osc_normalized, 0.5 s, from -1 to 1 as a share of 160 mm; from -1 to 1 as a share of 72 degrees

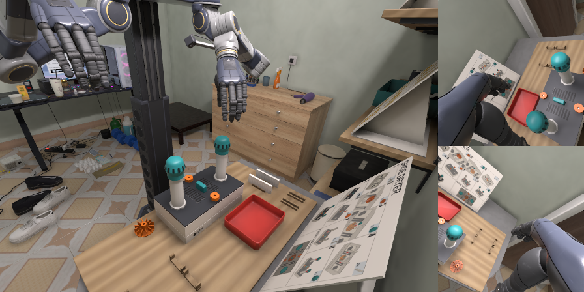R 400 -404 444, 0 0 -100, 100 0 0, 96, tips 15 -12 123, 21 106 124, 4 106 125, -13 107 122, -28 104 102. L 480 -102 330, 0 0 -100, -80 60 0, 96, tips 15 12 123, 21 -106 124, 4 -106 125, -13 -107 122, -28 -104 102. Base. Camera 864 -536 529, -59 65 -48, 73 69 4

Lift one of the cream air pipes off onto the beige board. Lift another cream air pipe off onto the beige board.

[0.215, 0.334, -0.297, 0.003, 0.003, 0.149, -0.86, 0.001, 0.045, 0.009, 0.000, -0.047, 0.010, 0.000, -0.046, 0.000, 0.000, -0.048, 0.000, 0.000, -0.027, 0.011, 0.004, -0.003, -0.119, 0.000, 0.000, 0.000, -0.85, 0.001, -0.048, 0.009, 0.000, 0.047, 0.010, 0.000, 0.046, 0.000, 0.000, 0.048, 0.001, 0.000, 0.028, 0.011, 0.000, 0.000, 0.000]
